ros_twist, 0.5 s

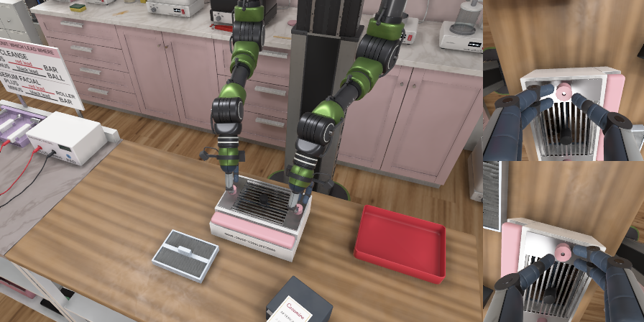R 540 -107 121, 0 0 -100, -93 -36 0, 27, tips 0 -22 144, 12 23 145, -12 23 145. L 538 104 120, 0 0 -100, 99 -13 0, 25, tips 0 20 143, 12 -22 145, -12 -22 145. Base. Camera 1162 241 887, -65 -32 -69, -40 91 -5

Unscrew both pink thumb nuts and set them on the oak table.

right_twist: {linear: {x: -0.001, y: 0.000, z: -0.013}, angular: {x: 0.00, y: 0.00, z: 0.00}}
right_gripper: {position: 0.035}
right_thumb: {thumb_x: 0.000, thumb_y: -0.023, thumb_z: 0.006}
right_index: {index_x: 0.000, index_y: 0.017, index_z: 0.005}
right_middle: {middle_x: 0.000, middle_y: 0.017, middle_z: 0.005}
left_twist: {linear: {x: 0.001, y: -0.001, z: -0.012}, angular: {x: 0.00, y: 0.00, z: 0.02}}
left_gripper: {position: 0.037}
left_thumb: {thumb_x: 0.000, thumb_y: 0.032, thumb_z: 0.011}
left_index: {index_x: 0.000, index_y: -0.023, index_z: 0.006}
left_middle: {middle_x: 0.000, middle_y: -0.023, middle_z: 0.006}
cmd_vel: {linear: {x: 0.000, y: 0.000}, angular: {z: 0.000}}
